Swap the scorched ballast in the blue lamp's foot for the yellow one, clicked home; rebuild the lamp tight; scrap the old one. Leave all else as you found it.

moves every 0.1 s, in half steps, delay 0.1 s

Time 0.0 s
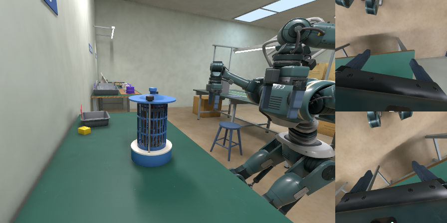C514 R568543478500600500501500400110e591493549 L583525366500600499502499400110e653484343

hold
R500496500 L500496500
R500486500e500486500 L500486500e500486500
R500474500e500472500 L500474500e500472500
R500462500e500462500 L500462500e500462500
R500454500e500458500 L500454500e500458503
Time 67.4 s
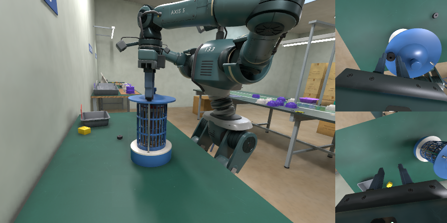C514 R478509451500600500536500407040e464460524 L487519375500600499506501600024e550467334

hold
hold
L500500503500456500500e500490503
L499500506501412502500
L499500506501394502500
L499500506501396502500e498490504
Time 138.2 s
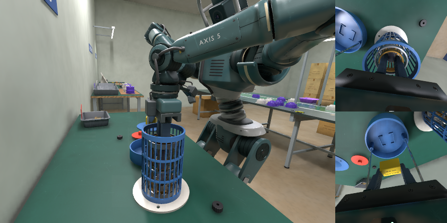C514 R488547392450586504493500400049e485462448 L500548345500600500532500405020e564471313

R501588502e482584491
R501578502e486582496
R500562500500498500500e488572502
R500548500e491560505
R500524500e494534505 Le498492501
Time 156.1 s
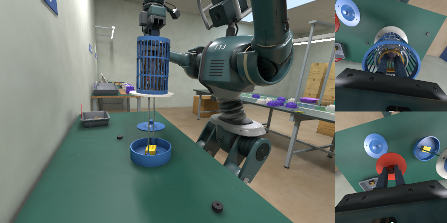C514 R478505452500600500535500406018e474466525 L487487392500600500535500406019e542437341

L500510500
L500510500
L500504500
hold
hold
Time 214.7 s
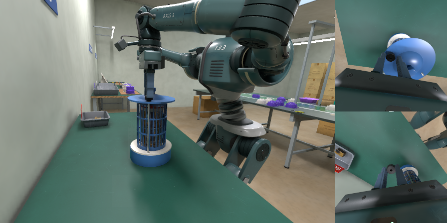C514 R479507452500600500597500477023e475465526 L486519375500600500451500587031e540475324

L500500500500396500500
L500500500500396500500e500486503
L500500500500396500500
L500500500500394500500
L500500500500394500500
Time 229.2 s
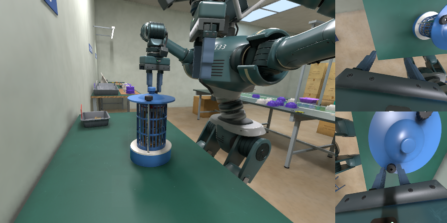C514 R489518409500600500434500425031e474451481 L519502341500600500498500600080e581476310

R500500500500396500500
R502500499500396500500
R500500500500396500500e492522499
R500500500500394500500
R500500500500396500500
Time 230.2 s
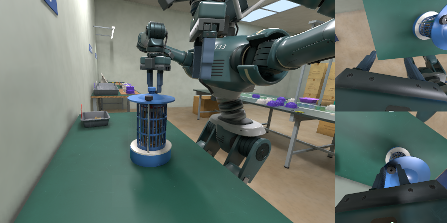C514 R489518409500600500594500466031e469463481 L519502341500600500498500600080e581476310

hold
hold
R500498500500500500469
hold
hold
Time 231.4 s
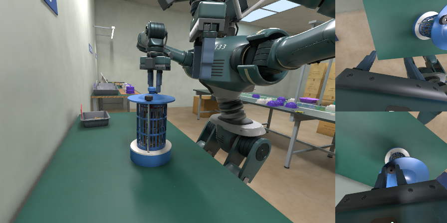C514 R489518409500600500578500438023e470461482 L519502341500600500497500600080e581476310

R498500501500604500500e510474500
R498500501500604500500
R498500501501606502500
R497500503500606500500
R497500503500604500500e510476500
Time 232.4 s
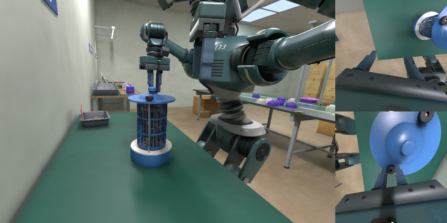C514 R489518409500600500413500450023e476448481 L519502341500600500498500600080e581476310

R500500503500606500500
R500500503500606500500e521468494
R500500503500606500500
R500500503500604500500
R500500503500604500500
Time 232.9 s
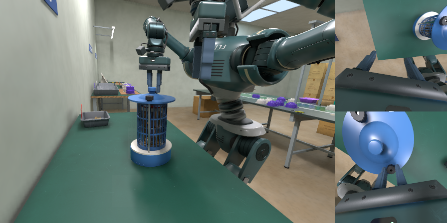C514 R489518409500600499411500545023e481440480 L519502341500600500497500600080e581476310

R500500503500606500500e530466489
R500500503500606500500
R500498503500604500500
R501498502500604500500
R501498502500604500500
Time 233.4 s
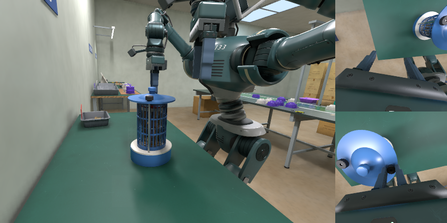C514 R489518409500600500488500599023e489432477 L519502341500600500497500600080e581476310

R501498502500604500500
R500498500500604500500e543468480
R500498500500606500500
R500498500498598501500
R499498498498560501500
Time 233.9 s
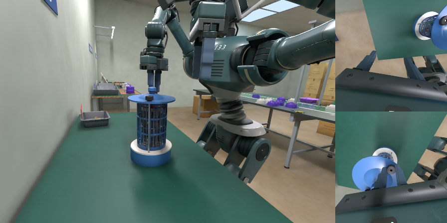C514 R489518409500600500575500566023e499424472 L519502341500600500497500600080e580476310

R499498498500522500510
R499498498498504501508
hold
hold
R500500500500492500500
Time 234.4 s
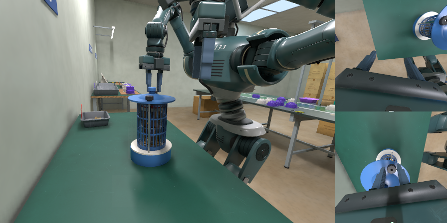C514 R489518409500600500586500551031e501423472 L519502341500600500498500600080e581476310

R500500500502456499500
R500500500502416499500
R498502501500398500500
R500502500500396500500
R503500500500396500500
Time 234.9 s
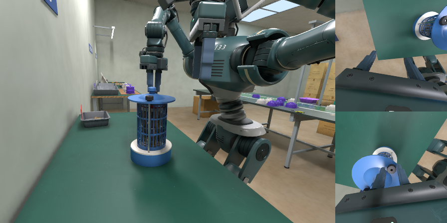C514 R489518409500600500541500591031e492429476 L519502341500600500497500600080e581476310

R500500500500396500500
R500502500500396500500
R500502500500396500500e472528510
R501500502501396502500
R503500500501396502500
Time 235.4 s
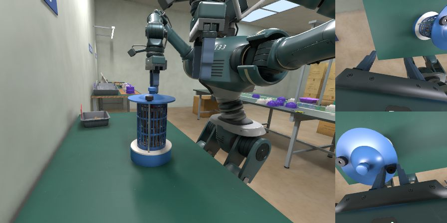C514 R489518409500600500447500585031e483437479 L519502341500600500497500600080e581476310

R500500500500396500500
R500500500502396499500
R500500500502396499500e481528505
R502502499500396500500
R500500500500396500500
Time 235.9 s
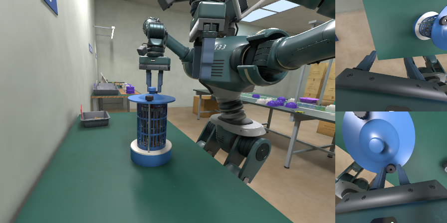C514 R489518409500600500400500503031e477446481 L519502341500600500497500600080e581476310

R500500500500396500500
R500500500500396500500e487524503
R500502500500396500500
R502500499500396500500
R500500500502396499500e490522500
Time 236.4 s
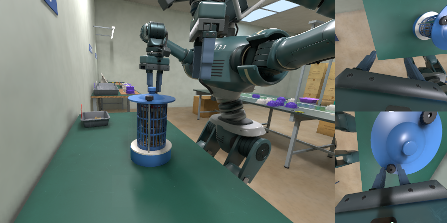C514 R489518409500600500442500418031e473453482 L519502341500600500497500600080e581476310

R500500500502396499500
R500500500500394500500
R500502500500396500500
R500500500500396500500e493518501
R500500500500396500500
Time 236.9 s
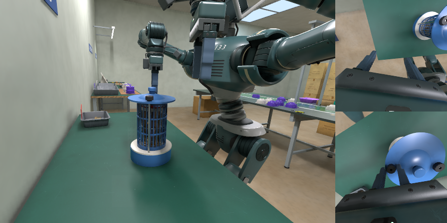C514 R489518409500600500536500407031e471459482 L519502341500600500497500600080e581476310

R502500499500396500500
R502500499500396500500
R500500500500402500500e496514498
R501500502500438500500
R500500500500476500500
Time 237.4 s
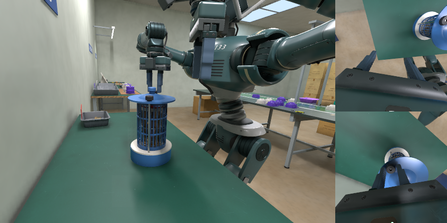C514 R489518409500600500596500471031e469464482 L519502341500600500497500600080e581476310

hold
R500500500500500500469
hold
hold
R502500499
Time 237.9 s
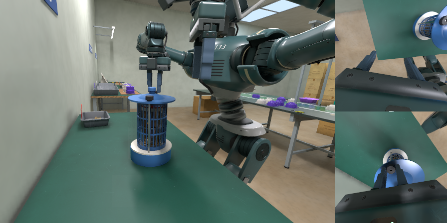C514 R489518409500600500597500476024e469464482 L519502341500600500498500600080e581476310

hold
hold
R502500499500544500500
R502500499500588500500
R502500499500604500500e507478499
R500500500500604500500
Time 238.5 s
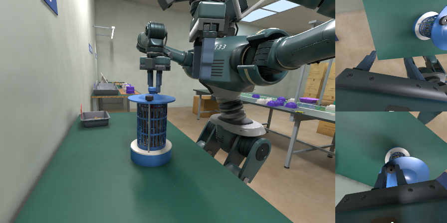C514 R489518409500600500579500438023e470461482 L519502341500600500497500600080e581476310

R500500500500604500500
R500500500500604500500
R500500500500606500500e510474500
R500500500500606500500
R500500500500606500500
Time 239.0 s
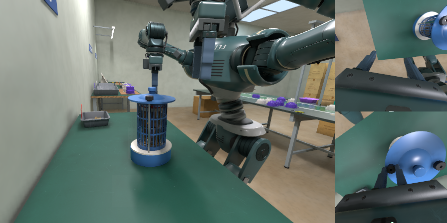C514 R489518409500600500493500400023e472455482 L519502341500600500497500600080e581476310

R500500500500604500500
R500500500500606500500e513472497
R500500500500604500500
R500500500500604500500
R500500500500604500500
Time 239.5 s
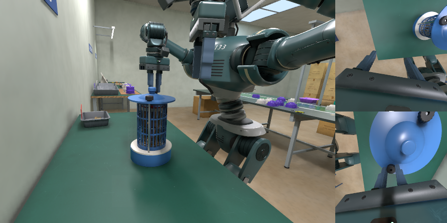C514 R489518409500600500413500451023e475449481 L519502341500600500498500600080e581476310

R498500501500604500500e519468498
R498500501500606500500
R498500501500604500500
R498500501501604502500
R498500501501604502500
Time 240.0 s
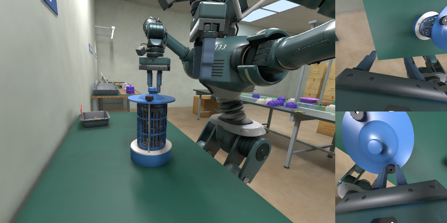C514 R489518409500600500411500545023e480441480 L519502341500600500497500600080e581476310

R498500501500604500500e528464490
R498500501500606500500
R498500501501606502500
R498498501501604502500
R498498501500604500500
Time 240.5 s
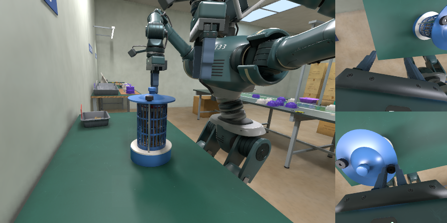C514 R489519409500600500488500599023e488432477 L519502341500600500498500600080e581476310

R498498501500604500500
R498498501501604502500
R497498500501604502500
R497498500500598500500
R497498500500562500500
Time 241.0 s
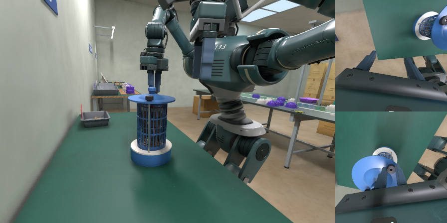C514 R489519409501600500576500565023e497425473 L519502341500600500497500600080e581476310

R497498500501520502510
R497498500501502502508
R500498500
hold
R503500500500492500500
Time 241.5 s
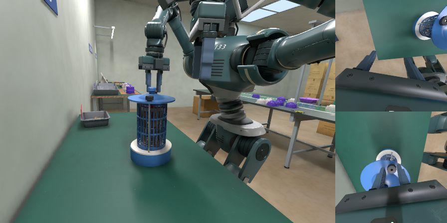C514 R489518409500600500586500551031e499424472 L519502341500600500498500600080e581476310

R500502500500456500500
R500502500500418500500
R500500500500398500500
R501500502500396500500e465526518
R502500499500396500500
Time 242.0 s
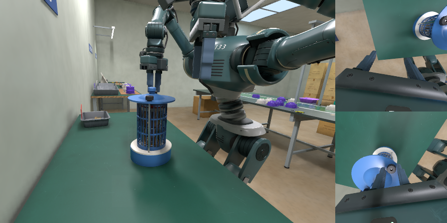C514 R489518409500600500541500591031e491430476 L519502341500600500498500600080e581476310

R502500499502396499500
R500500500502396499500
R500502500500394500500
R500502500500398500500
R500500500500398500500e478526508
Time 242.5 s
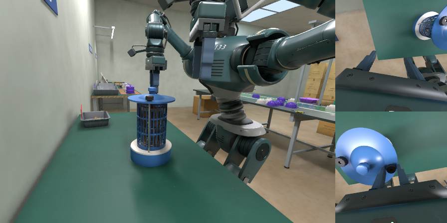C514 R489518409500600500447500585031e482439479 L519502341500600500497500600080e581476310

R502500499500396500500
R502500499500394500500
R500502500500396500500
R500500500500396500500
R501500502500394500500e487524503
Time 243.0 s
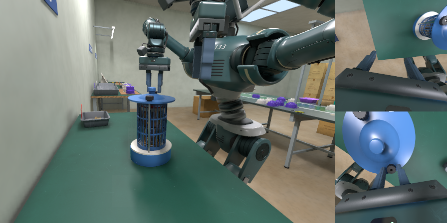C514 R489518409500600500400500503031e476447481 L519502341500600500498500600080e581476310

R501500502500396500500
R502500499500396500500
R500500500500396500500
R500500500500396500500e490522500
R500502500502396499500
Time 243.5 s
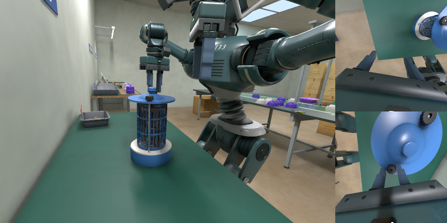C514 R489518409500600500441500419031e473454482 L519502341500600500497500600080e581476310

R500502500500394500500
R502500499500396500500
R500500500500394500500e493518498
R500500500500394500500
R500500500500396500500
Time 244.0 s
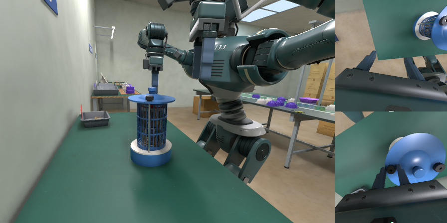C514 R489518409500600500536500407031e470460482 L519502341500600500498500600080e581476310

R502500499500396500500
R500500500501398502500
R500500500501404502500e497512497
R500502500500438500500
R500500500
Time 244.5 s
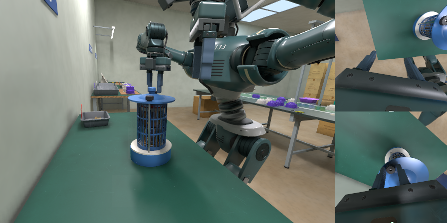C514 R489518409500600500596500471031e469464481 L519502341500600500497500600080e581476310

hold
R500500500500500500469
hold
R502500499
hold
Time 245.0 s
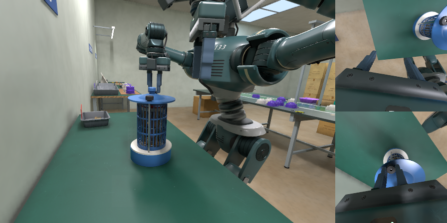C514 R488518409500600500597500475023e469464481 L519502341500600500497500600080e581476310

hold
hold
R502500499500544500500
R502500499500588500500
R502500499500604500500e507478499
R502500499500604500500
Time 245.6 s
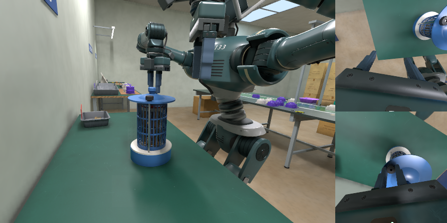C514 R489518409500600500572500431023e470462482 L519502341500600500498500600080e581476310

R502500499500604500500
R502500499500606500500e507476499
R502500499500604500500
R502500499500606500500
R502500499500604500500
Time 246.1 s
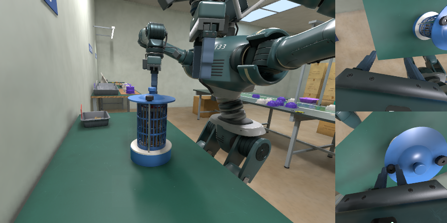C514 R489519409500600500483500402023e472456482 L519502341500600500498500600080e581476310

R502500499500604500500e513472500
R502500499498606501500
R502500499498606501500
R502500499500604500500
R502500499500602500500
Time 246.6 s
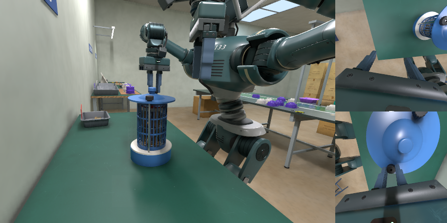C514 R489519409500600500408500460023e475450481 L519502341500600500497500600080e581476310

R500500500498604501500e517468496
R500498500498606501500
R500498500500604500500
R500498500500606500500
R500498500500604500500e527466491
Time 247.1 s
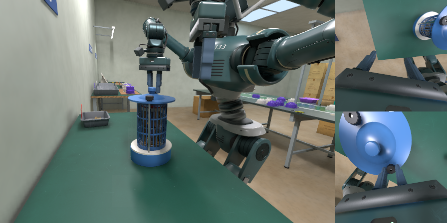C514 R489519409500600500416500554023e479442480 L519502341500600500498500600080e581476310

R499498498500604500500
R499498498500604500500
R499498498500606500500
R499498498501604502500
R499498498501604502500
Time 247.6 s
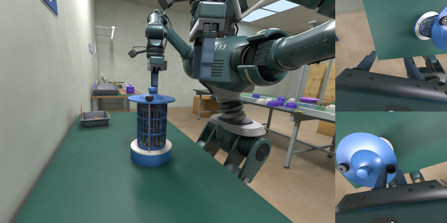C514 R489519409501600500498500600023e487434478 L519502341500600500497500600080e581476310

R497498500498604501500
R498498501498606501500e543464483
R497498500501604502500
R497498500501598502500
R497498500501562502500
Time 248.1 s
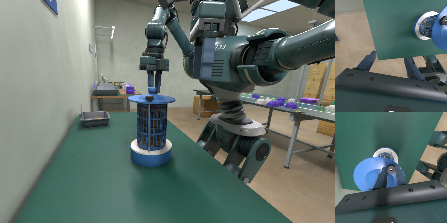C514 R489519409500600500581500559023e497426473 L519502341500600500498500600080e581476310

R499496498500520500510
R500498500500502500508
hold
hold
R500500500500492500500
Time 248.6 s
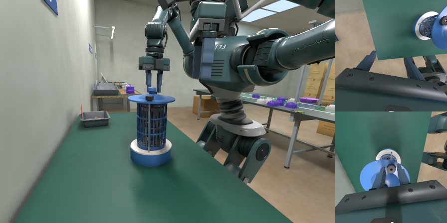C514 R489519409500600500586500551031e498425472 L519502341500600500498500600080e581476310

R500500500500456500500
R500500500500418500500
R500502500500400500500
R501502502501396502500
R501500502501396502500
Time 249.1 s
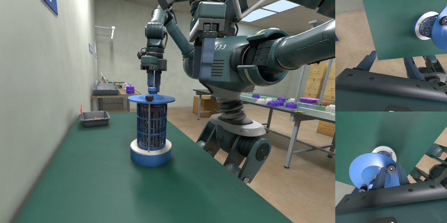C514 R489519409500600500531500595031e490430476 L519502341500600500497500600080e581476310

R500500500500396500500
R500502500500396500500
R500502500500398500500
R502500499502398499500e477528506
R502500499502394499500
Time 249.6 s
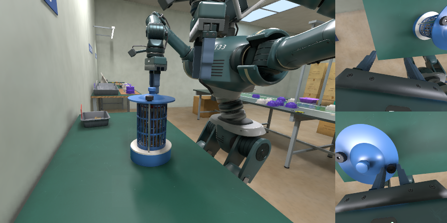C514 R489519409500600500439500579031e482439479 L519502341500600500497500600080e581476310

R500500500500394500500
R500500500500394500500
R500500500500394500500
R500500500500396500500e485524504
R500502500500398500500
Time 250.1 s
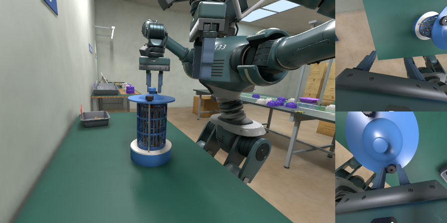C514 R489519409500600500400500493031e476447481 L519502341500600500497500600080e581476310

R502502499500396500500
R502500499500396500500
R500500500500396500500e488522502
R501500502500396500500
R500500500500400500500
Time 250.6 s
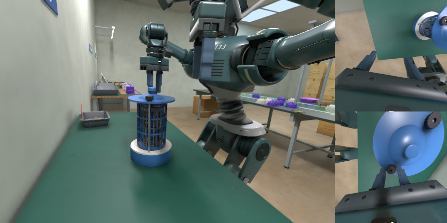C514 R489519409500600500450500413031e472454482 L519502341500600500498500600080e581476310

R500500500502438499500
hold
R500500500500498500500
R500500500500500500469
hold
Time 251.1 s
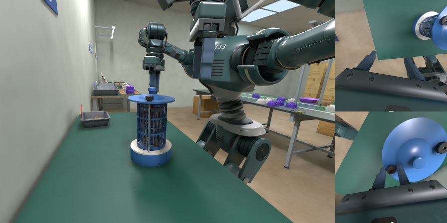C514 R489519409500600500476500403027e472456482 L519502341500600500498500600080e581476310

hold
hold
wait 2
R500500500498544501500
R500500500498586501500e512476498
R500500500500602500500
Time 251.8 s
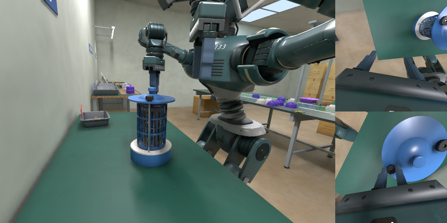C514 R489519409500600500455500411023e473454482 L519502341500600500497500600080e581476310

R500500500500600500500
R500500500500602500500
R501500502500604500500e516470497
R501500502500604500500
R501500502500602500500
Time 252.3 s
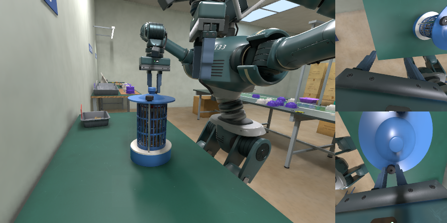C514 R489519409500600500401500485023e476447481 L519502341500600500497500600080e581476310

R501500502500602500500
R501500502500604500500e522466492
R501500502500602500500
R501500502500604500500
R502500499500604500500
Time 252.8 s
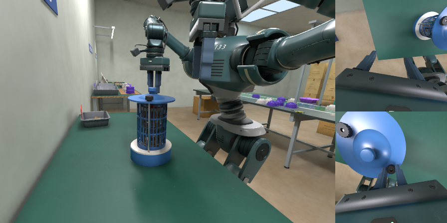C514 R489519409500600500430500572023e481439480 L519502341500600500498500600080e581476310

R502500499500604500500
R502500499500602500500
R502500499500604500500e534466485
R500500497500604500500
R500498497500596500500
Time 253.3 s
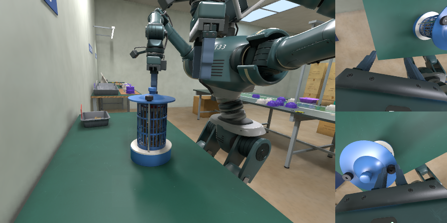C514 R489519409500600500520500598023e489431477 L519502341500600500498500600080e581476310

R499498496500560500500
R496498498
hold
hold
R496500498500502503500
